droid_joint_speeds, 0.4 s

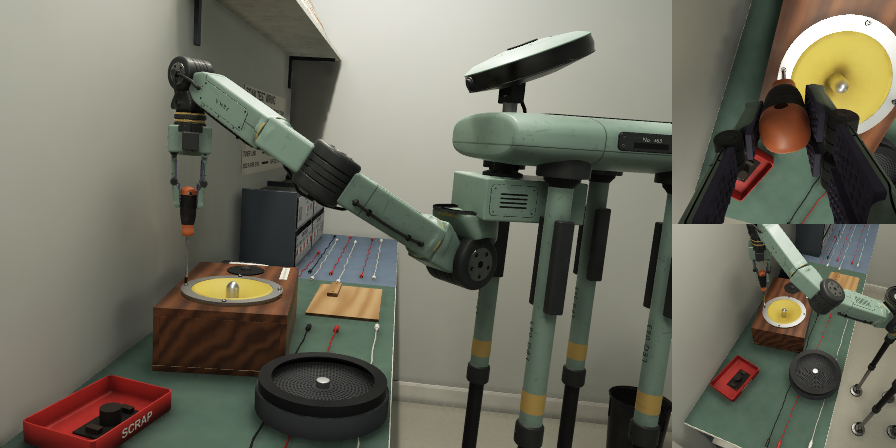R joints -27 116 74 61 73 115 39, 789 -69 316, 0 0 -100, -98 -18 0, 31. Torso joints 611. Base. Camera 615 1114 462, -11 -98 -15, -99 10 7

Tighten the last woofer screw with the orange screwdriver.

[0.02, 0.09, 0.09, -0.09, -0.09, -0.01, 0.06, 1.00, -0.004, 0.000, 0.000, 0.000]
